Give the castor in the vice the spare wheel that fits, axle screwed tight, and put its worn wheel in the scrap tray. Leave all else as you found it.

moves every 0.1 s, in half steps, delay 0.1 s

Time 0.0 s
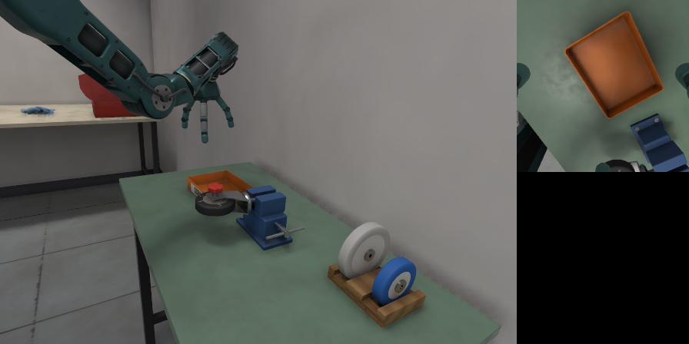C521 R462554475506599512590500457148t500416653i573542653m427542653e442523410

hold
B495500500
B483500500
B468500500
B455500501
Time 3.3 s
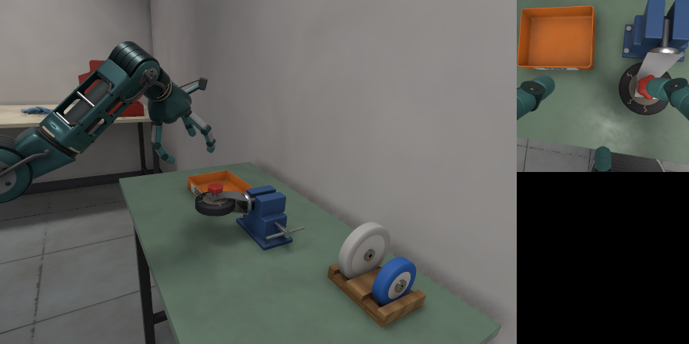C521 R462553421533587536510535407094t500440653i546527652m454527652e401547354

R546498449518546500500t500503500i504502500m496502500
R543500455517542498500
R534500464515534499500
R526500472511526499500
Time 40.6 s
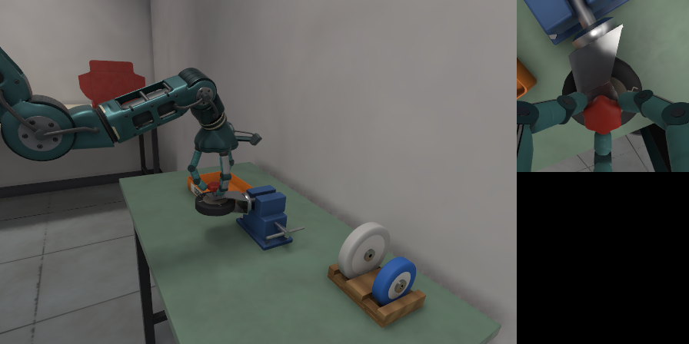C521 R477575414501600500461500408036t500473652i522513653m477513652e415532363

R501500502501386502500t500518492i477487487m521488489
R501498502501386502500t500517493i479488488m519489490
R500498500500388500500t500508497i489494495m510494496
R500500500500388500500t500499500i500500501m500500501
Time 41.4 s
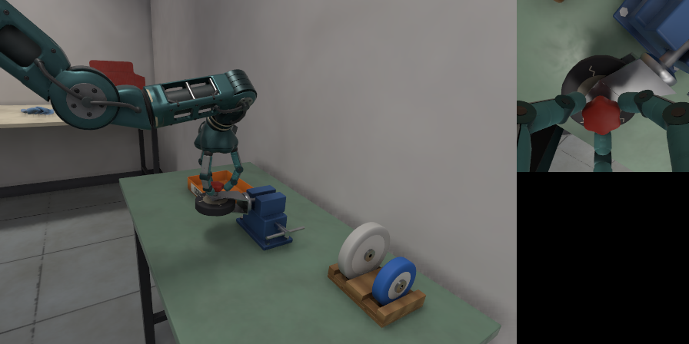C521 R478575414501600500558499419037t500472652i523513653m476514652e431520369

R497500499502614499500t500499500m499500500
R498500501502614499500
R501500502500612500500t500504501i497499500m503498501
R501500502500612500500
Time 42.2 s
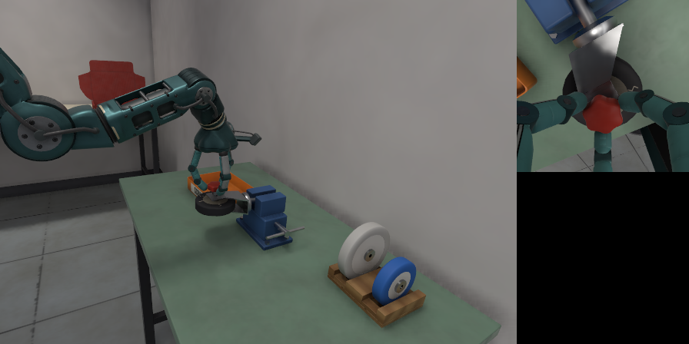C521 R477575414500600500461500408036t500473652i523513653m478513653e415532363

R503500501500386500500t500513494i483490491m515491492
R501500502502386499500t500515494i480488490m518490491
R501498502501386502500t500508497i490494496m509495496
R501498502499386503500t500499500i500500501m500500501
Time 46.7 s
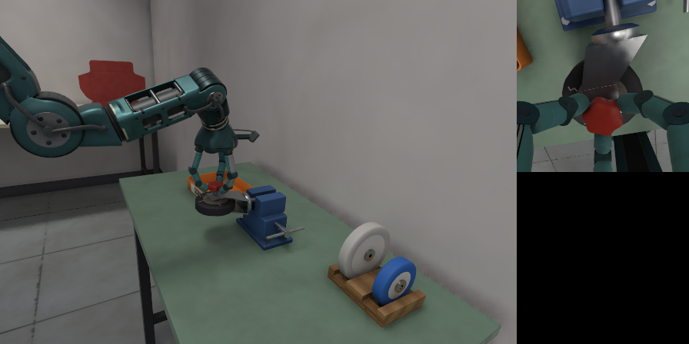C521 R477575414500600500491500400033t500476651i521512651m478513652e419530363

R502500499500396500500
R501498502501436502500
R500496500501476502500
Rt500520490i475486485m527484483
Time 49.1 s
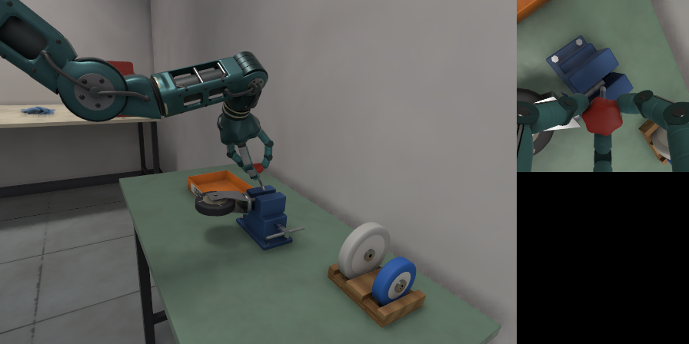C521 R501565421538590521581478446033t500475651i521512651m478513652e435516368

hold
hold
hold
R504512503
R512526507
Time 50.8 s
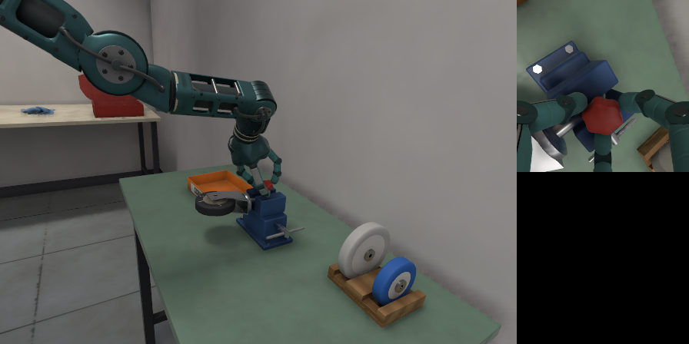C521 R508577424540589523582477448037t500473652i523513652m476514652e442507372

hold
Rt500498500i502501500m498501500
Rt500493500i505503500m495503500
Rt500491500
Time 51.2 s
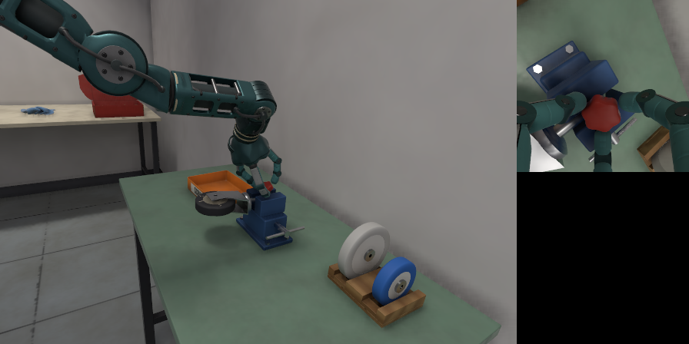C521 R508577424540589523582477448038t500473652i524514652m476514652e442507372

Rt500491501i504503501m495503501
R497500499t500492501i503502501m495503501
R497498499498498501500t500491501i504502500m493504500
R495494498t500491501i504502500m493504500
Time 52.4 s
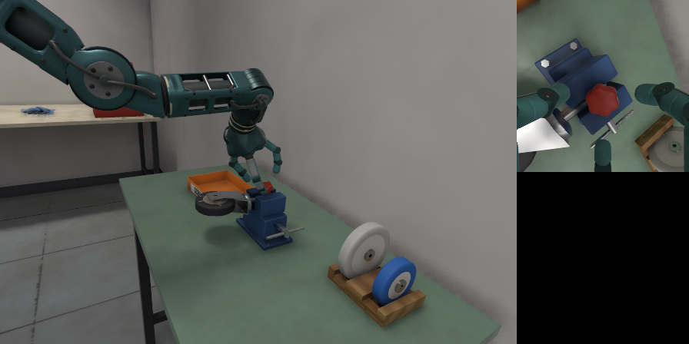C521 R505572422539589523583477449072t500455652i538522652m461522652e439512370

R495494498502512504500t500494500i505503500m495503500
R489488496502522508500t500489500i510506500m490506500
R484488494503528510500t500484500i514508500m486508500
R481490493503534512500t500484500i515508500m486508500
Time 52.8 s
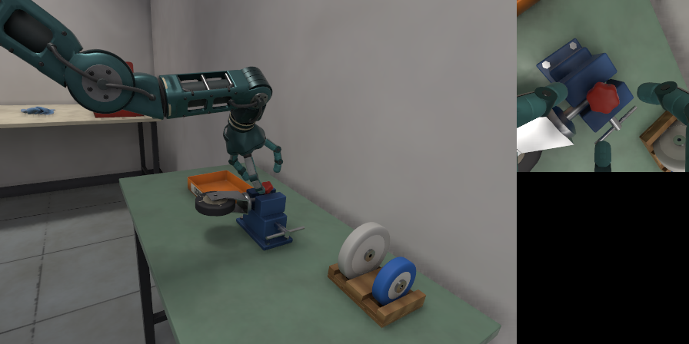C521 R504570422538590520579480442081t500450652i542524652m458524653e437514370

R477492493503536512500
R474494492503536512500
R472496491504536513500
R470498492504536513500
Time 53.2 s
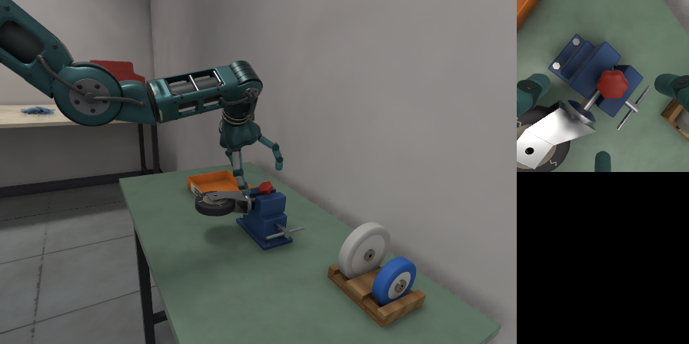C521 R499569420535593513563487423112t500435652i556532653m444532653e432519368

R467502491505536511500
R467504491505536511500
R467504491505536511500
R467506491503536512500
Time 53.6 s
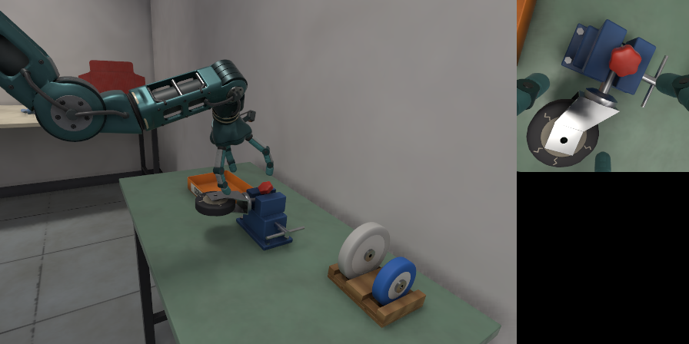C521 R492569418529595508540495409113t500435652i556533652m444532653e426525366

R467510491503536512500
R467512491505536511500
R469514491505536511500
R472514491505536511500
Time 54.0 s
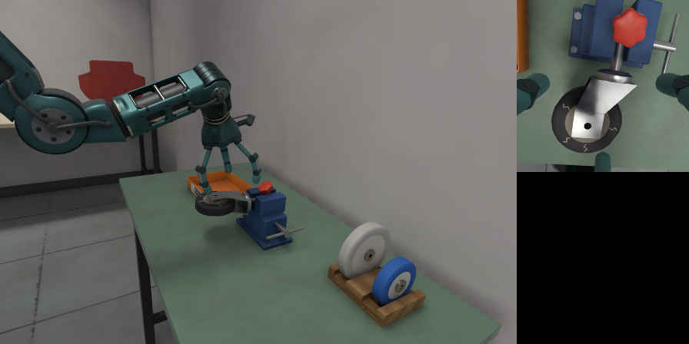C521 R485571416522597504515501401113t500435652i556533652m444532653e420530363

R475516494506536508500
R478518495506534508500
R480518494506530508500
R485516496505526506500
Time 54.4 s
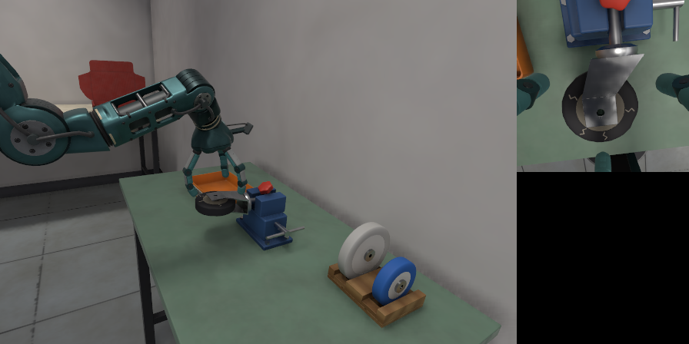C521 R479574415516599504488506401113t500435652i556533652m444532653e413533361

R493510499502516504500
hold
R500500500
hold
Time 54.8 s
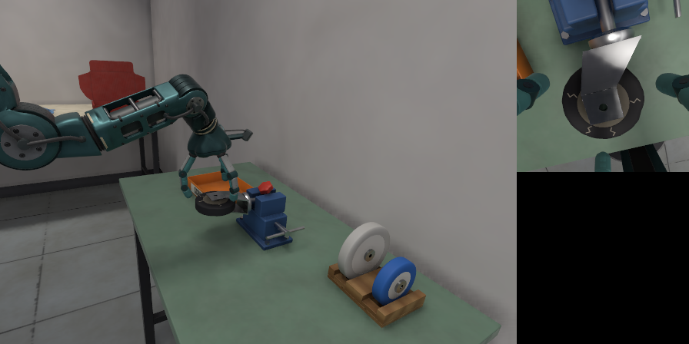C521 R477576414513599504475507403113t500435652i556533652m444532653e411535360

R500504500t500501500i499500500
R499516498
R499530498
R499536498
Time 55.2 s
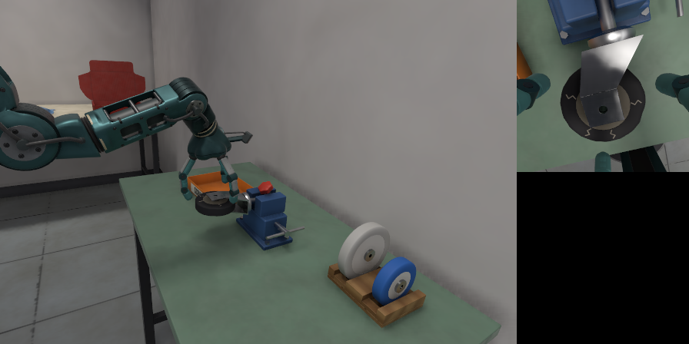C521 R477579414514599504475507403113t500435652i556532652m444532653e411535360

R500532500t500503500i497499500m502499500
R500524500i496497500m504498500
R500516500t500511500i486492500m514492500
R500508500t500500501i498499500m502499500
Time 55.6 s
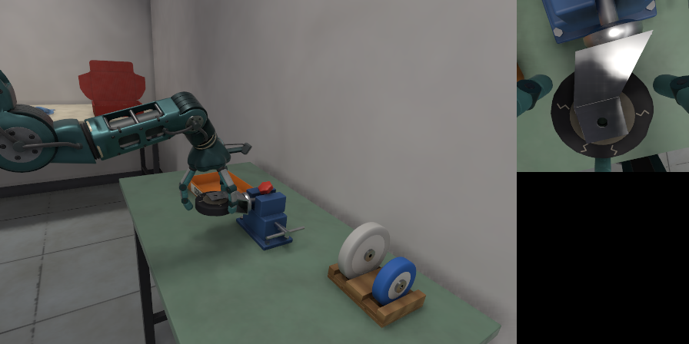C521 R477585414513599504475507403107t500438652i553531652m446531653e410535359

Rt500508500i490494500m510494500
Rt500496500i505503500m496503500
Rt500501500i501500500m499500500
Rt500502500i493496500m507496500
Rt500515499i477487497m522487497
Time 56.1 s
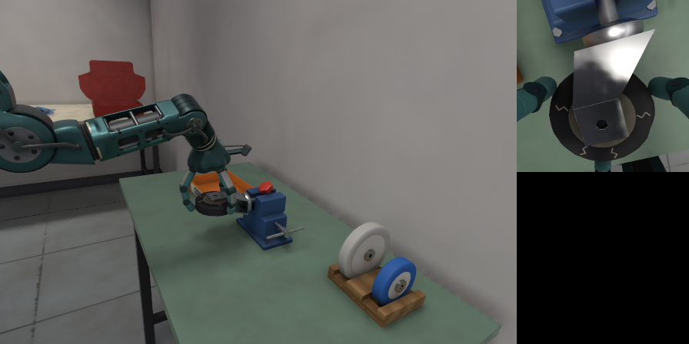C521 R477586414514599504475507403099t500442653i550529653m450529653e410535359

Rt500525497i466480492m534480492
Rt500527496i463479490m536479490
Rt500525496i465480490
Rt500522497i468481492m532481492
Rt500520497i470483493m530483493
Rt500518498i472484494m528484494
Rt500517498i474485495m526485495
Rt500516498i475486495m525486495
R496498497t500515498
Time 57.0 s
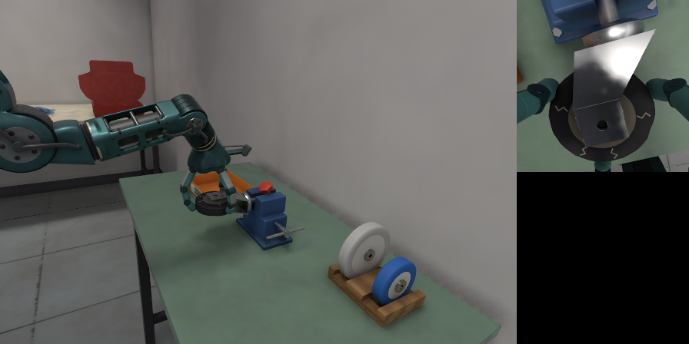C521 R477586414514599504475507403093t500445653i547527652m452528652e410535359

R490498494m524486496
R479498488i476486496
R466498481
R455498475
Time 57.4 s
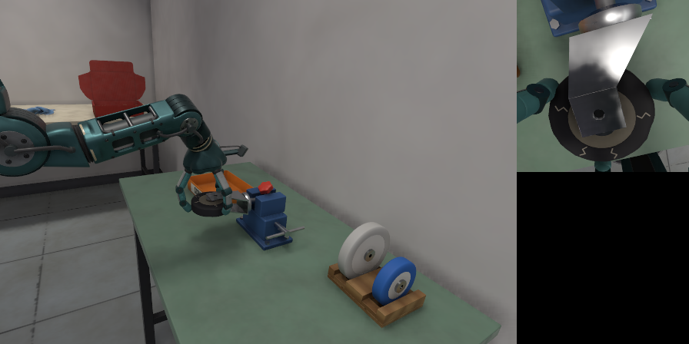C521 R474586412514599504475507403093t500445652i547527653m452528653e408537358

R448498470
R447498468
R450500471
R450500488500496500500
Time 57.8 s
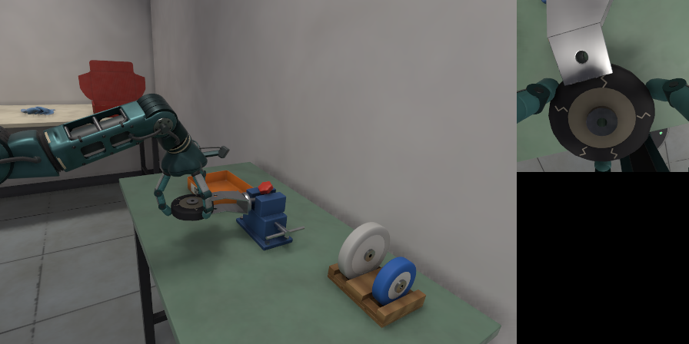C521 R463585406514599504475507403093t500445652i547527653m452528653e398540351

R440500513502490499500
R429502541502484499500
R422502560502478499500t500515499i477487496m523487496
R421502571504474498500
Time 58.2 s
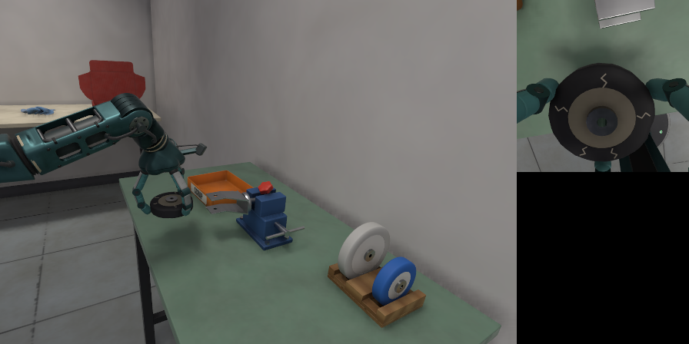C521 R449586411514599506484508402093t500445652i547527653m452528653e390542347

R421502576504472500500
R424502577503470501500
R429500578500468500500
R431500582500468500500
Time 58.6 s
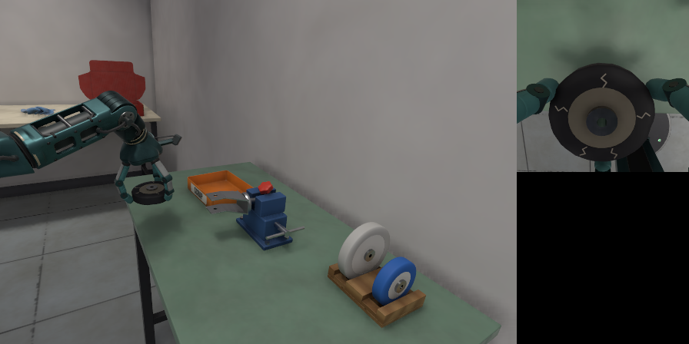C521 R432586427513599510506510401093t500444652i547527653m452528653e388542350

R432500584501470502500
R432500584499472503500
R433500581498474501500
R438500574498476501500
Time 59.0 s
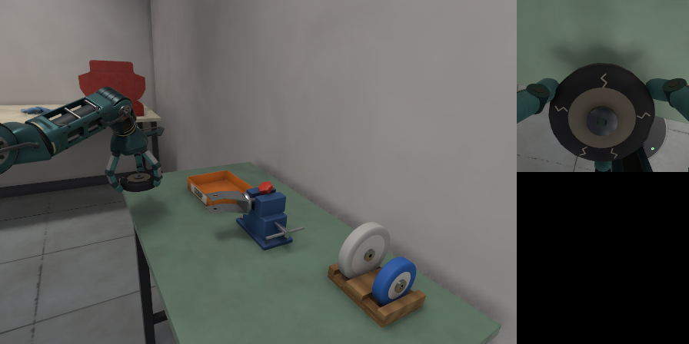C521 R418587445511599512527508404093t500444652i547527653m452528653e390540360

R446500564496480502500
R464500544498486501500
R485498520
R497498504
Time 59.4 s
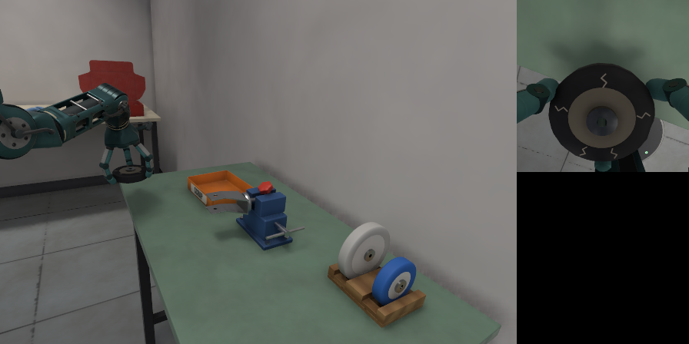C521 R408587456509599511539506408093t500444652i547527653m452528653e390536371

hold
hold
hold
B501500500
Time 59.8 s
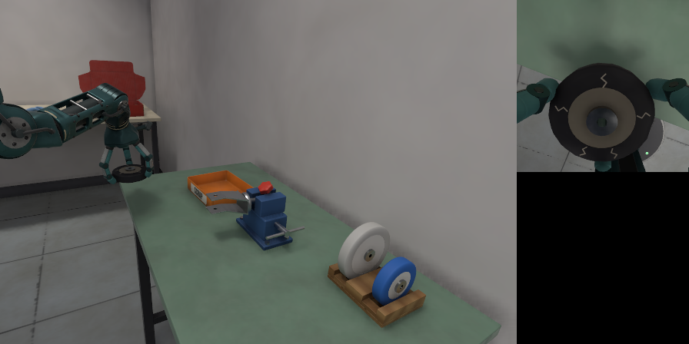C521 R408587457509599511539507408093t500444652i547527653m452528653e390536371

B507500497
B519500493
B532500488
B544499483
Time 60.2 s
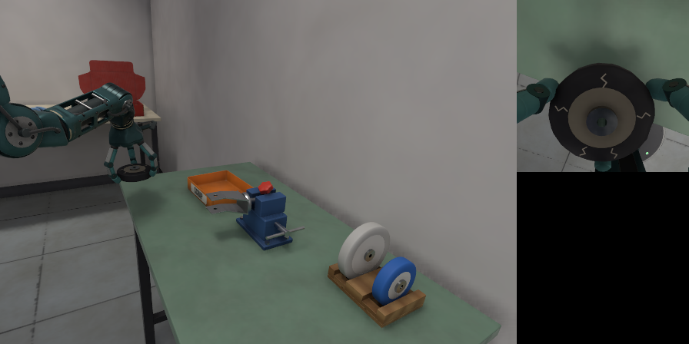C521 R412586459510599511538507408093t500444652i547527653m452528653e393536373

R511504504499500503500 B553499479
Ri476487496m524487496 B560499478
B563499477
B562498476
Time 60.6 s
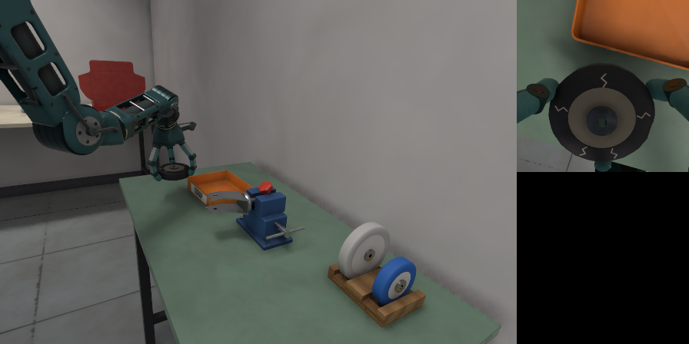C521 R442587468509599510532507406093t500444652i547527653m452528653e415536382

B558499477
B552499482
B543499485
B531499488
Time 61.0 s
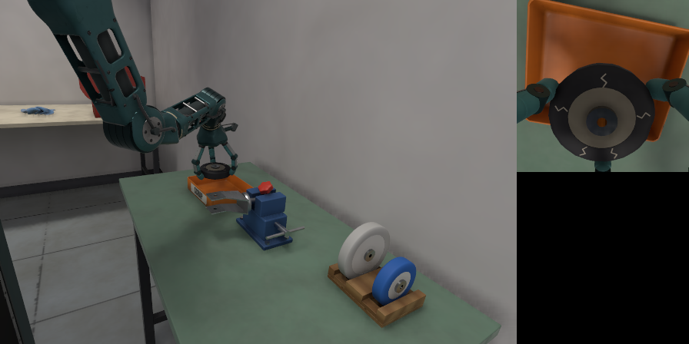C521 R472587474509599510526507404093t500444652i547527653m452528653e440536391

B519500493
hold
hold
Ri476488496m524487496
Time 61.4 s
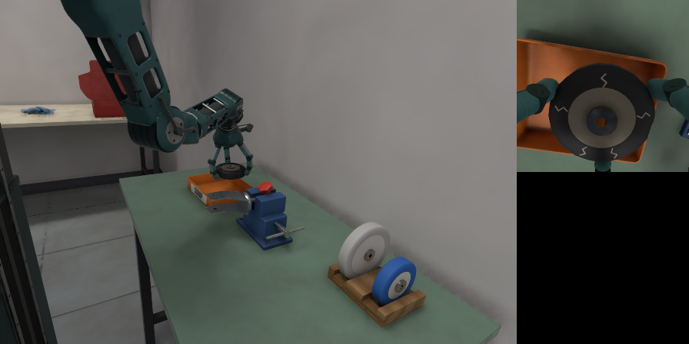C521 R481587476509599510524507403093t500444652i547527653m452528653e450536394

Ri476488496m524487496
Ri476488496m524487496
Ri476488496m524487496
Ri476488496m524487496
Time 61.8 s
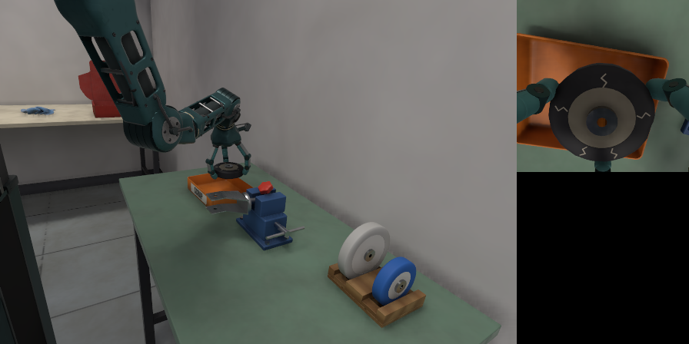C521 R480587476510599510524507403093t500444652i547527653m452528653e449536394

R497498499i476488496m524487496
Ri476488496m524487496
Ri476488496m524487496
R500510500500502500500i476488496m524487496
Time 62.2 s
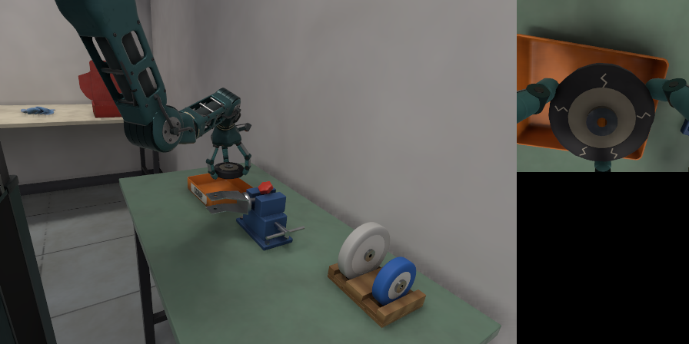C521 R480587476510599510524507403093t500444652i547527653m452528653e449536394

R496538500500506500500i476488496m524487496
R491558500500508500500i476488496m524487496
R493560499i476488496m524487496
R497552499i476488496m524487496
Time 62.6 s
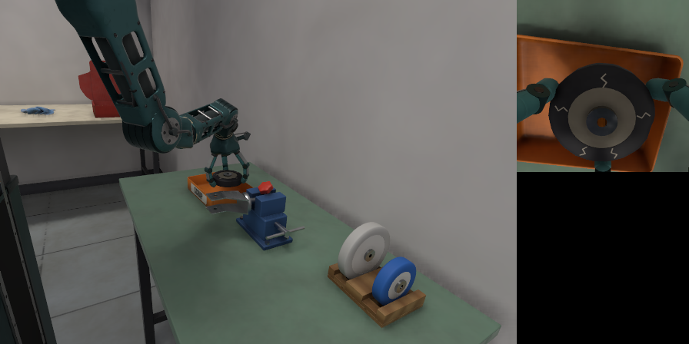C521 R479596476510599509520507402093t500444652i547527653m452528653e448537393

R499544498i476488496m524487496
R502534499i476488496m524487496
R502522499i476488496m524487496
R500512500t500509500i485493499m515492499
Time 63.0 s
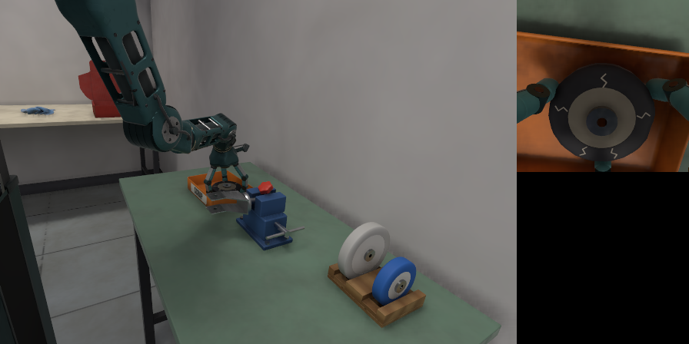C521 R479605476510599509520507402093t500444652i547527653m452528653e449536394

Rt500502500i497499500m503499500
Rt500499500i501500500m499500500
Rt500499500i501501500m499501500
Rt500498500i501501500m498501500
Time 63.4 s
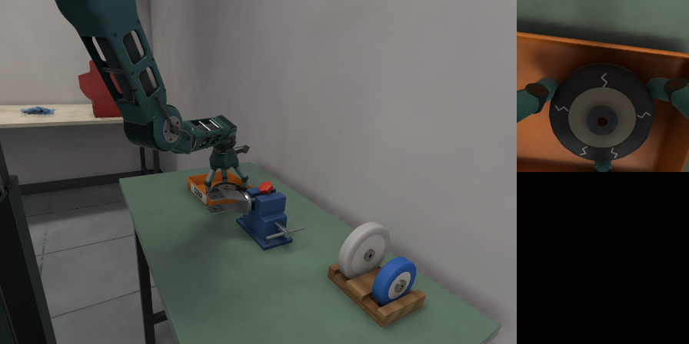C521 R479606476510599509520507402097t500443653i549528653m451528652e449536395

Rt500498500i501501500m497501500
Rt500494500i505503500m494503500
Rt500496500i505503500m493504500
Ri503502500m493504500
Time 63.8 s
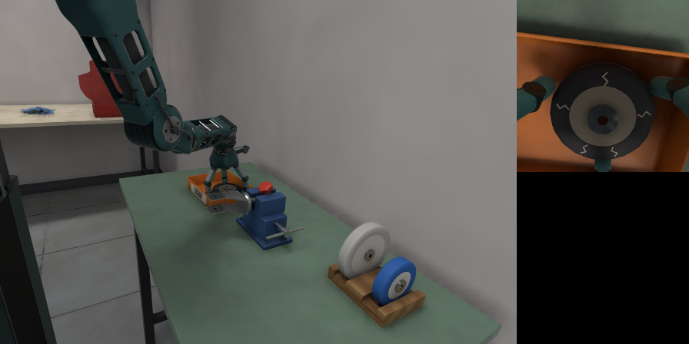C521 R479606476510599509520507402103t500439653i552530653m449529652e449536395

Rm494504500
hold
Rm495503500
hold
hold
Rm497502500
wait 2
R499492498m498501500
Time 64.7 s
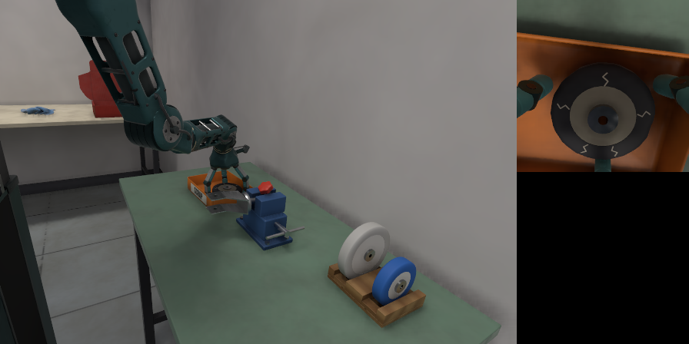C521 R479605476510599509520507402109t500438653i554531653m445532653e449536395

R499478498
R501456502m502499500
R504440498t500502500i498499500
R522434485501500497500t500508500i493496500m507496500
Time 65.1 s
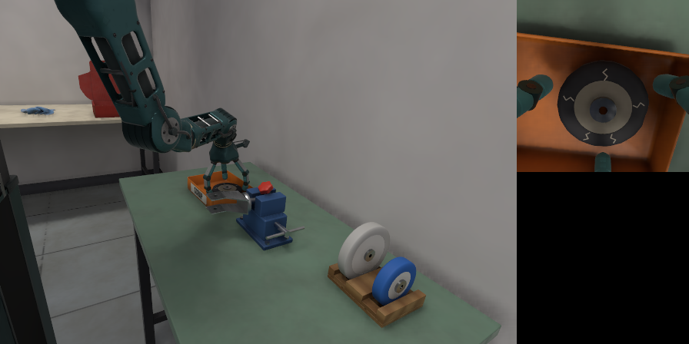C521 R479599476510599510520507402110t500438653i554531653m444532653e448537393

R542434471502498495500t500511500i490494500m510494500
R559436461504496494500i490494500m510494500
R569438454505496493500t500505500i490494500m510494500
R575442448505496491500t500503500i490494500m510494500
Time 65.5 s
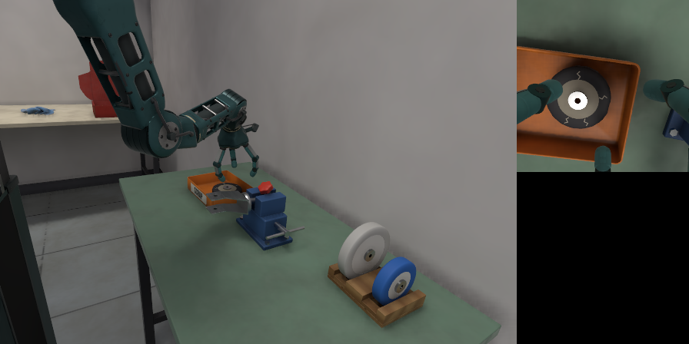C521 R488585469514598513522509403088t500448653i544526653m454527653e450538390

R576446446502496490500t500504500i490494500m510494500
R577450443502496490500t500508500i495497500m510494500
R578454440502496490500t500512500i495497500m504497500
R578460436502494490500t500511500m505497500
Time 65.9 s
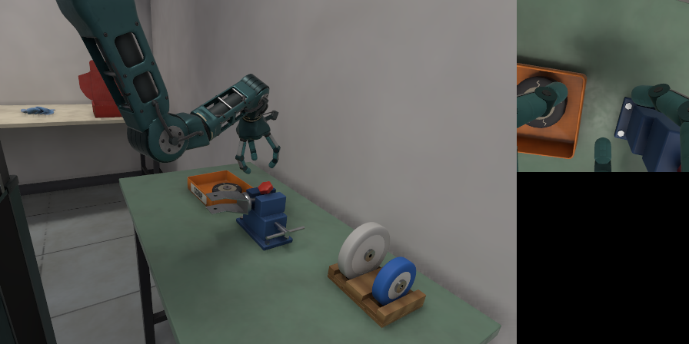C521 R505573457520597516526510404067t500454653i535520653m465520653e454538385

R574466431502494490500t500503499i494496499m505497499
R572472423501496488500t500509497i484491495m517490495
R567478419499496489500t500503499i497498499m503498499
R560488411497494490500t500510499i492495498m507496498
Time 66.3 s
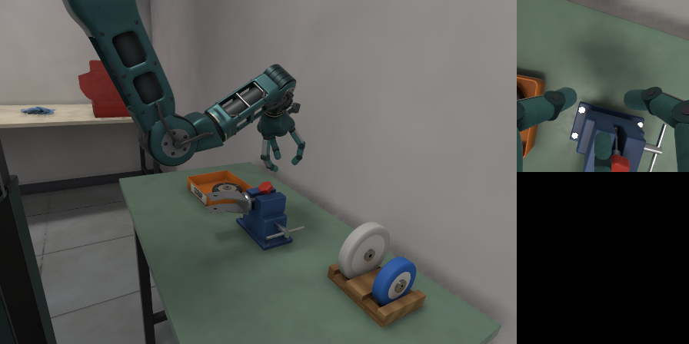C521 R521566442527594518531510405045t500465651i525514651m475515650e459538381

R553494408499494489500t500498502i508505503m492504503
R550500405499494489500i507504502
R546504402497494490500t500495501
R544508401498494492500m497502500
